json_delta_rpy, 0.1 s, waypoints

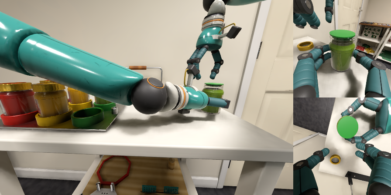R 457 -342 915, 0 1 -100, -3 100 1, 65, tips 0 -41 141, 12 41 142, -12 41 143. L 404 -321 845, 19 -97 -15, -98 -19 -1, 51, tips 0 33 144, 12 -35 146, -12 -35 146. Base. Camera 180 -29 927, 92 -31 -25, -32 -95 0

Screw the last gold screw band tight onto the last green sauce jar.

{"right": {"position": {"x": 31.2, "y": -8.6, "z": -7.9}, "rotation": {"roll": -0.3, "pitch": -0.4, "yaw": 6.1}, "grip": 0.52, "thumb": {"thumb_x": 0.0, "thumb_y": -1.4, "thumb_z": 1.1}, "index": {"index_x": 0.0, "index_y": -0.1, "index_z": 0.6}, "middle": {"middle_x": 0.0, "middle_y": -0.1, "middle_z": 0.1}}, "left": {"position": {"x": 0.4, "y": 1.0, "z": 0.2}, "rotation": {"roll": 0.0, "pitch": 0.0, "yaw": 0.5}, "grip": 0.29, "thumb": {"thumb_x": 0.0, "thumb_y": -43.1, "thumb_z": -20.8}, "index": {"index_x": 0.0, "index_y": 37.2, "index_z": -12.0}, "middle": {"middle_x": 0.0, "middle_y": 37.5, "middle_z": -12.5}}, "base": {"forward": -0.6, "left": 0.3, "turn_left": 0.1}}
